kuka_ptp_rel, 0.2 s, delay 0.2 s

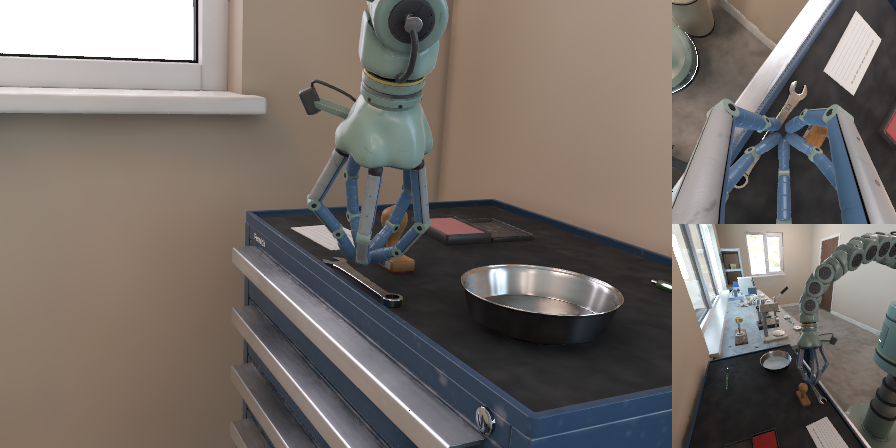R joints -1 24 -26 11 47 19 -2, 401 445 33, -20 36 -91, 88 48 0, 10, tips 0 -17 188, 12 -4 187, 5 7 187, -6 8 187, -9 -3 187. Torso joints 328. Camera 642 -301 250, -34 91 -23, 93 36 4

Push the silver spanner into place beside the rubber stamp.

PTP_REL {A1 -0.80, A2 0.86, A3 1.07, A4 -0.55, A5 -2.68, A6 0.09, A7 0.54}
GRIP(31.7)
SET_thumb({thumb_x 0.0, thumb_y 0.1, thumb_z 0.9})
